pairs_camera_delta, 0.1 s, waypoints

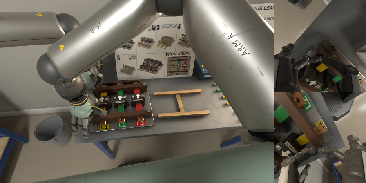R -188 106 561, -1 56 83, -36 77 -53, 8, tips 0 -15 130, 23 79 145, 0 10 131, -23 79 145. L -204 -12 645, 0 56 83, 68 -61 41, 7, tips 0 13 129, 23 -78 145, 0 -11 131, -23 -78 145. Base. Head -9 56. Camera 592, 0 -56 -83

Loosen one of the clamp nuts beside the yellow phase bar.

R: position x=+0 y=-7 z=-13 rotation rx=-0.1 ry=+0.1 rz=+0.2 grip=+4 thumb thumb_x=+0 thumb_y=-2 thumb_z=+0 index index_x=+0 index_y=+2 index_z=-1 middle middle_x=+0 middle_y=+3 middle_z=+0 ring ring_x=+0 ring_y=+2 ring_z=-1 | L: position x=-1 y=+0 z=+2 grip=-7 thumb thumb_x=+0 thumb_y=-19 thumb_z=-14 index index_x=+0 index_y=+0 index_z=+0 middle middle_x=+0 middle_y=+31 middle_z=-27 ring ring_x=+0 ring_y=+0 ring_z=+0 | base forward=+0 left=+0 turn_left=+0.0 | head pan=+1.0 tilt=-0.1
